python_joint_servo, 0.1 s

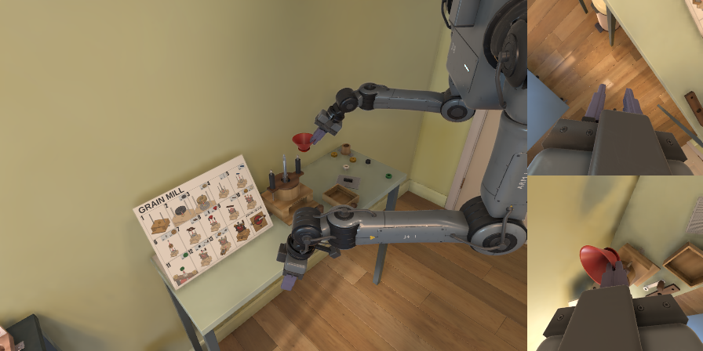R joints -16 9 16 107 -32 -54 112, 445 -348 227, 56 1 -83, -82 -2 -56, 4. L joints -8 -1 3 97 3 -74 -3, 434 270 167, 26 2 -97, 6 -100 0, 34. Torso joints 704. Base. Camera 300 790 908, 25 -77 -59, -96 -25 -9
right.servo_j([-0.274, 0.149, 0.285, 1.863, -0.565, -0.944, 1.948])
right.gripper.move(0.004)
left.servo_j([-0.147, -0.023, 0.060, 1.700, 0.052, -1.289, -0.053])
left.gripper.move(0.034)
torso.move(0.704)
base.move(0.000, 0.000, 0.000)

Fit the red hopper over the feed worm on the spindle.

right.servo_j([-0.227, 0.117, 0.263, 1.943, -0.660, -1.053, 2.016])
right.gripper.move(0.000)
left.servo_j([-0.147, -0.023, 0.061, 1.700, 0.051, -1.290, -0.054])
